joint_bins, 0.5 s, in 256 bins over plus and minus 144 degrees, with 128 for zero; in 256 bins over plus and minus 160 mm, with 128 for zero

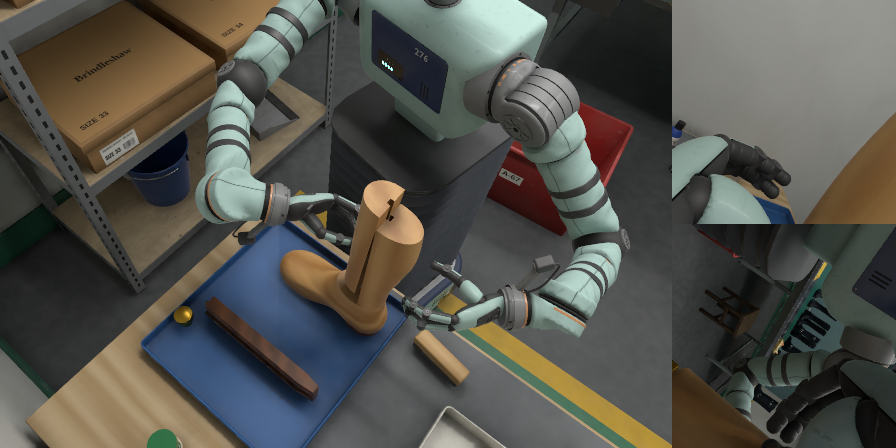R joints 81 6 -45 57 -82 104 -10, 413 198 241, -17 94 -28, -98 -18 -3, 7, tips 13 34 101, 17 52 104, 3 56 104. L joints -9 41 35 124 128 -64 59, 388 328 250, 19 -98 -7, -98 -19 4, 62, tips 13 -2 105, 18 -77 105, 3 -77 105. Torso joints 226. Camera 739 477 934, -39 -38 -84, -75 65 6

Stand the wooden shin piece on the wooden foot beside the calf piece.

128 128 128 128 128 128 128 95 128 128 128 128 128 128 128 128 128 128 128 128 128 128 128 128 197 128 128 128 128 128 128 128 128 128 128
